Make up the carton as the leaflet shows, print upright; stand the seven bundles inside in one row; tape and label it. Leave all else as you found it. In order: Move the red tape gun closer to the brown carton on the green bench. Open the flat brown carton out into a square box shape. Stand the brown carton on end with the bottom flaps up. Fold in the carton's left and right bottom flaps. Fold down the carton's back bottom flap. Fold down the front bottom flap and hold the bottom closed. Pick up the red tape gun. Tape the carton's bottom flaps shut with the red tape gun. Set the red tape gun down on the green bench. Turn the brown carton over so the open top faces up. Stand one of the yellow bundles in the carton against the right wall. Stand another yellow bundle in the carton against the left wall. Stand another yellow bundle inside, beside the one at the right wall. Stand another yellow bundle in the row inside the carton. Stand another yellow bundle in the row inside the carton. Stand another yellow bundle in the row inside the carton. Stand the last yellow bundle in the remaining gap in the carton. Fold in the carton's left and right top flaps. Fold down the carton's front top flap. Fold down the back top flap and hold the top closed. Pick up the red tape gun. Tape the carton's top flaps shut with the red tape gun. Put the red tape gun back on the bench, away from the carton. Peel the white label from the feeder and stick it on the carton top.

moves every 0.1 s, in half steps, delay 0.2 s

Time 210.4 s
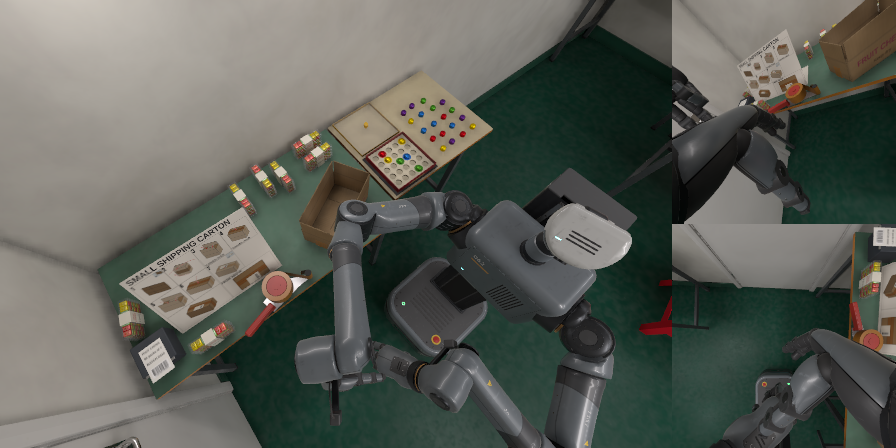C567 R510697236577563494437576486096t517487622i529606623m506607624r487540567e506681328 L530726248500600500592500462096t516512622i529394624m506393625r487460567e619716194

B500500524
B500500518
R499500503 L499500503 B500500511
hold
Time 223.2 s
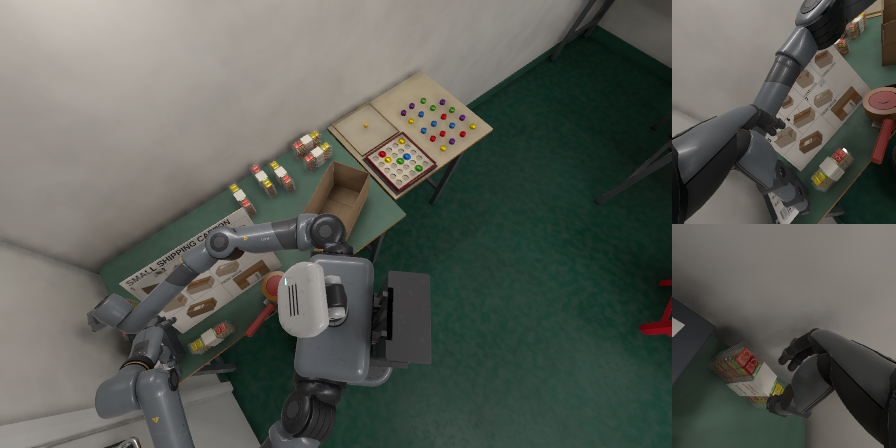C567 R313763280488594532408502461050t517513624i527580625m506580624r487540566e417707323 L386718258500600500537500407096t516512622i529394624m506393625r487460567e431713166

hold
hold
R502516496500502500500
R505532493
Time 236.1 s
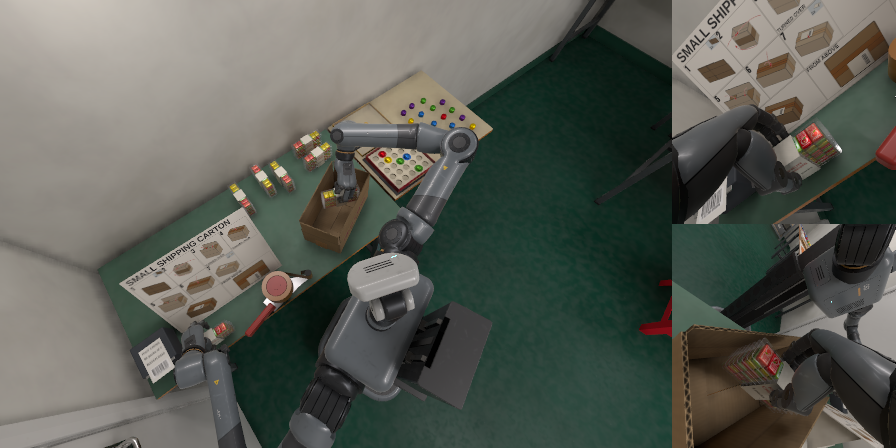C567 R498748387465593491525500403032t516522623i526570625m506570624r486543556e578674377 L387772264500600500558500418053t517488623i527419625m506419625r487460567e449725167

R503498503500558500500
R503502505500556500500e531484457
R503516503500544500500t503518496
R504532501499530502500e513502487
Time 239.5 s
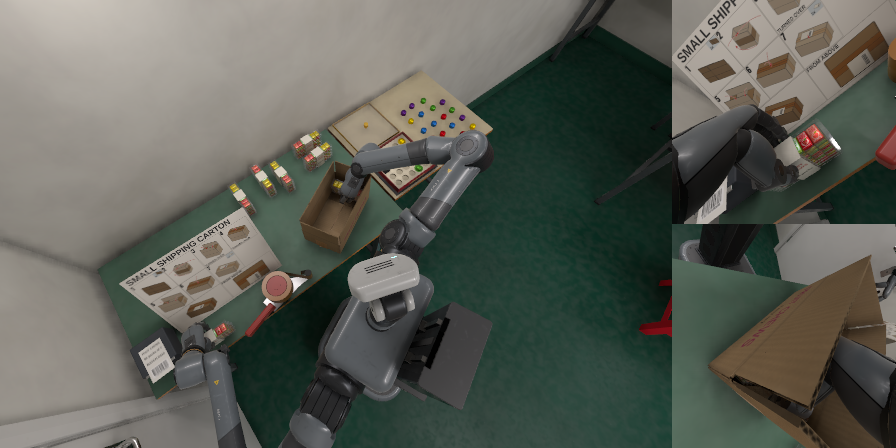C567 R505772402478589541462530413045t517515624i526577624m506577624r487541565e583668370 L388772264500600500558500418033t517478623i526428625m506428624r487460565e449725167

Rt500502500
Lr500500497
hold
hold
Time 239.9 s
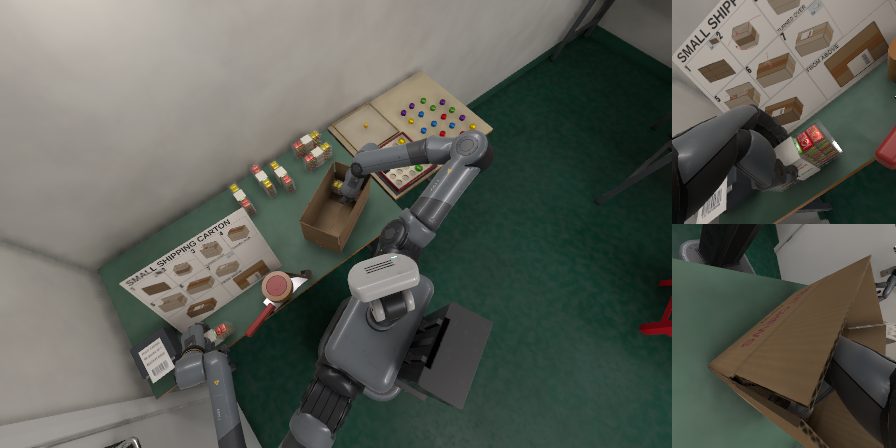C567 R505772402478589541462530413045t517516624i526577624m506577624r487541566e583668370 L388772264500600500558500418032t516477623i526429625m506428624r487460562e449725167

R498476493t500496500i500505501m500504501 L501468503r500499497
R494452486499500502500t500495500 L504436506501502498500
R492434480495500503500i500504500 L516424522501510496500
R491426476490500505500t500498500 L529430541502522492500
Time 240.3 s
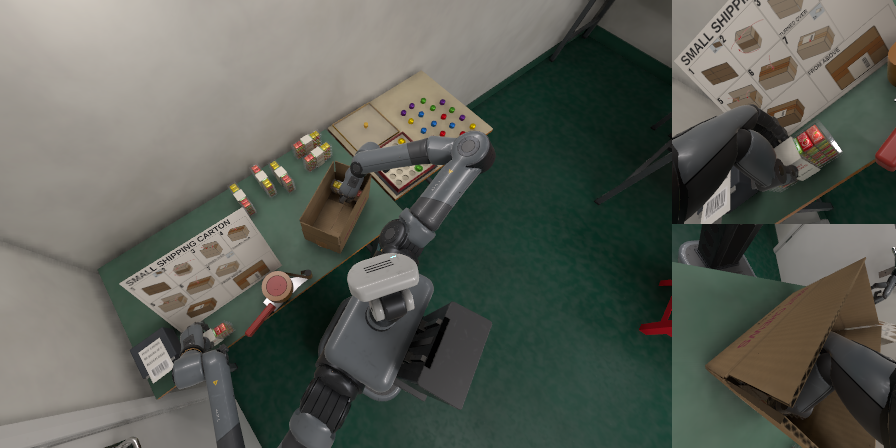C567 R504768401478589541462530413048t517515624i526579625m506579625r487541566e583667369 L388768264500600500558500418032t517477623i526429625m506428624r487459558e448724167

R488418473486500506500 L540440559505530491500r500499499
R486414472481500506500 L547452568506532489500
R483410474479500508500 L553456570506534489500
R480412485478504510500e518520495 L554458568505534491500
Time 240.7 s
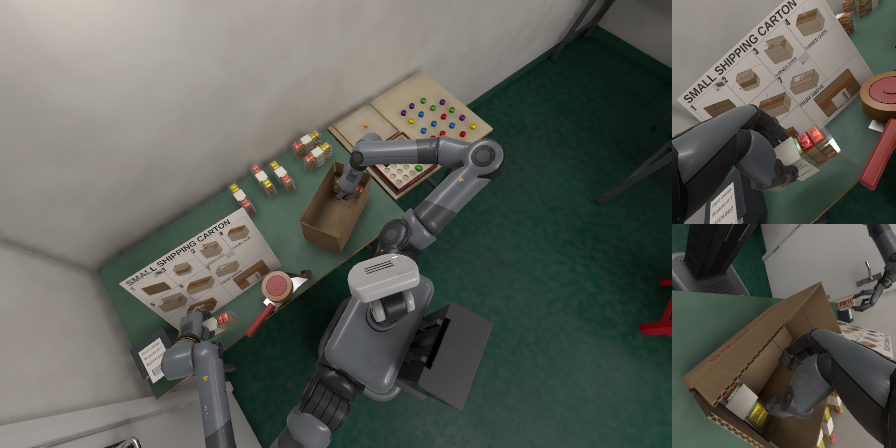C567 R502752395475591534461522411053t517511624i527581625m506581625r487541566e588665362 L395754274506600502543499410032t517477623i526429625m506428624r487458557e442721170

R470434520479524506500e507528519 L556460568504532493500
R463462557479548500500e490524537 L558464569504530493500
R460484578478560497500 L559466572506530494500
R460496584480564498500 L559468570506530496500
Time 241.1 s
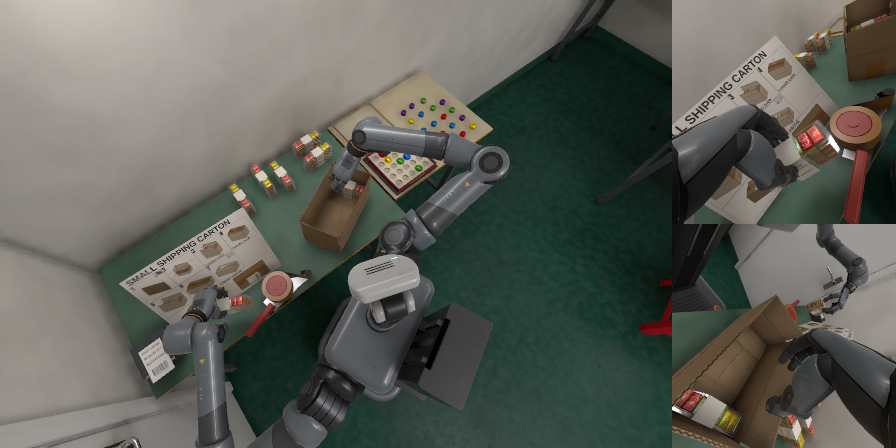C567 R497736393472593524453508412053t517511624i527581625m506581625r487541566e591669361 L406747287512599502522500402032t517477623i526429625m506428624r486458556e433723181

R465504581482564496500 L563468566505530497500
R471512577484566497500 L563468566507530498500
R475518572488566498500 L565470567507530498500
R475524570489566496500 L565472567505528497500
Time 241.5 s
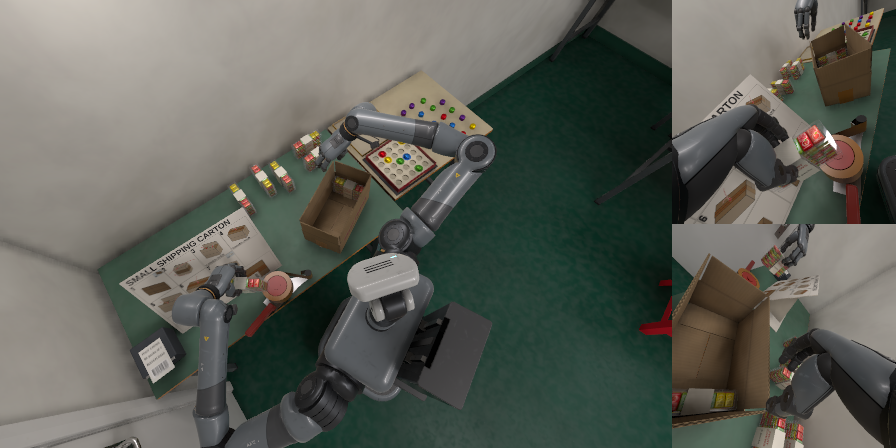C567 R489735412486597518415498447053t517511624i527581625m506581625r487541566e585671369 L421739304516599503496503400032t517477623i526429625m506428624r486458556e425725194

R477528566489566496500 L565472567504528499500
R478532562490566499500 L566474568506528500500
R479532558492566499500 L566476568506528500500
R478532556492566499500 L567476566506530502500
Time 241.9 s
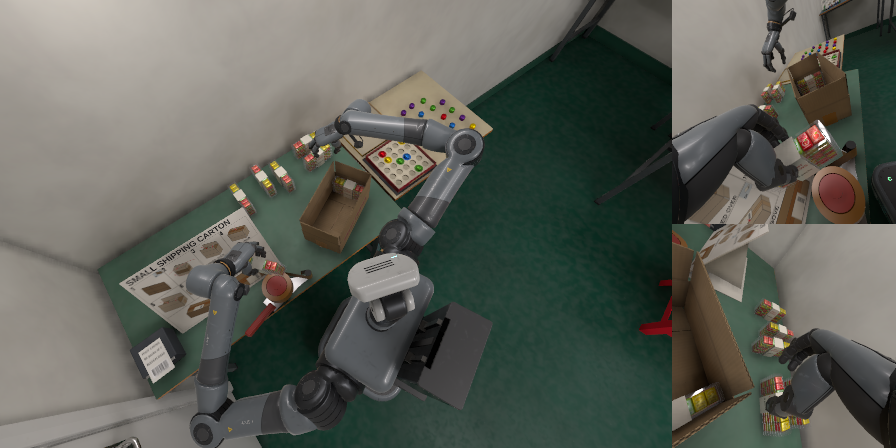C567 R484740427497599512400498495053t517511624i527581625m506581625r487541566e580672375 L435733319517599502474507404032t517477623i526429625m506428624r486458556e418726212

R474534555491566501500 L569478566507530504500
R472536554493566502500 L569480566507528504500
R471534552495566503500 L569482566505528504500
R471536543494562504500 L569482566505530504500
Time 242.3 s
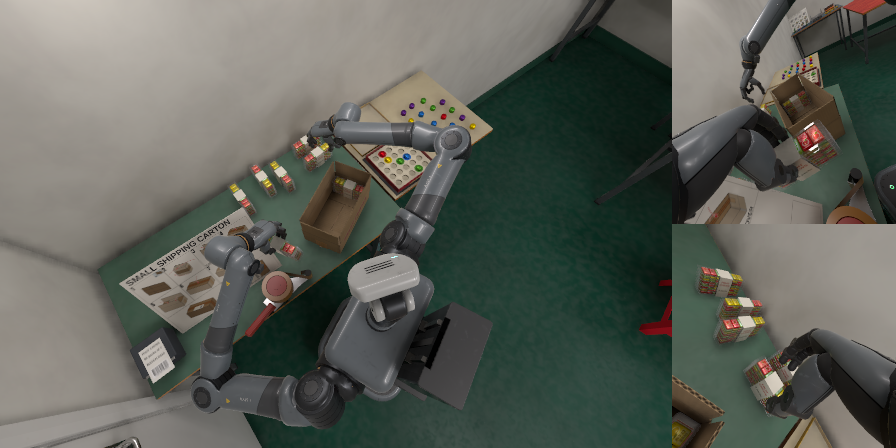C567 R479747439502600504410500543053t517511624i527581625m506581625r487541566e574675380 L450729333515599503453510412032t517477623i526429625m506428624r486458556e416724231

R478554531497542503500 L569484566504530506500
R488570517499522502500 L571484567504530506500
R496552507502508501500 L571486565504530508500
L573488566504530508500
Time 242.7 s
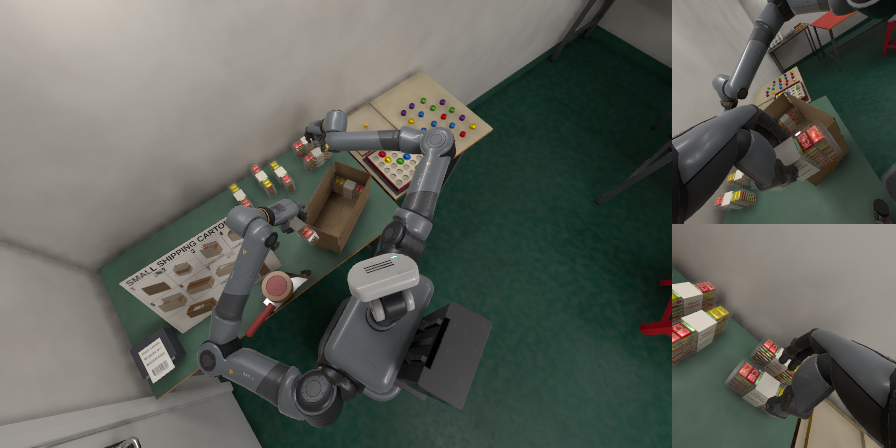C567 R473757447500600499432501574053t517511624i527581625m506581625r487541566e568686387 L465726348512599502434509425032t517477623i526429625m506428624r486458556e419720251

R503500499 L573488566501532509500e543446583
L572490563501532509500e548432581
L569492566501532511500e564440582
L566494563501532511500
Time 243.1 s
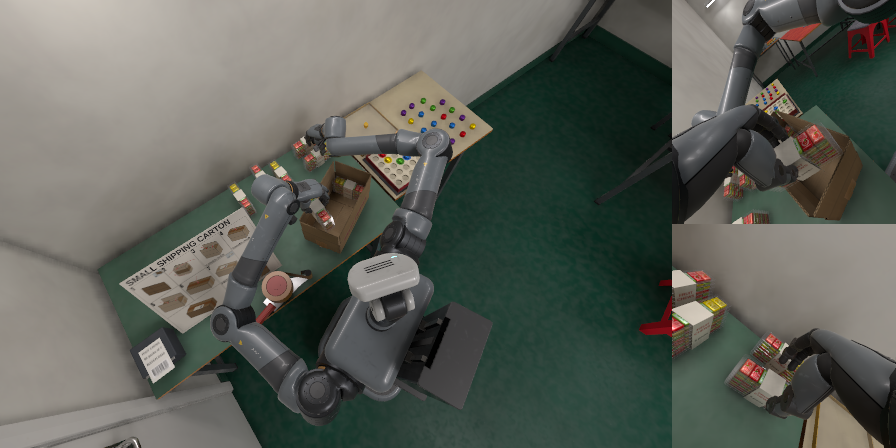C567 R473762448500600500434500575053t517511624i527581625m506581625r487541566e567689389 L481724363506600501418505443032t517477623i526429625m506428624r486458556e427711270

L542496539500520506500
L515496511
hold
hold
